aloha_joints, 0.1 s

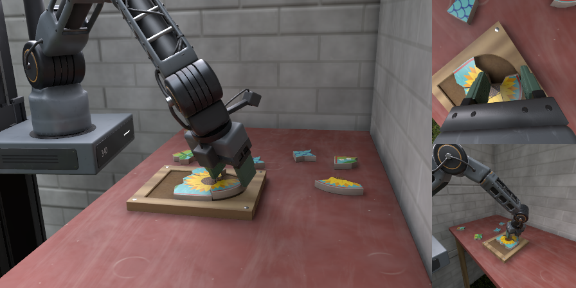R joints 40 45 89 36 55 60, 504 -253 906, 27 40 -88, 84 -54 1, 59. Torso joints 519. Camera 563 -967 1176, -12 95 -29, 99 11 -3
[0.696, 0.781, 1.560, 0.625, 0.960, 1.039, 0.63, 0.519]

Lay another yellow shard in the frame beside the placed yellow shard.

[0.696, 0.781, 1.560, 0.625, 0.960, 1.039, 0.79, 0.519]
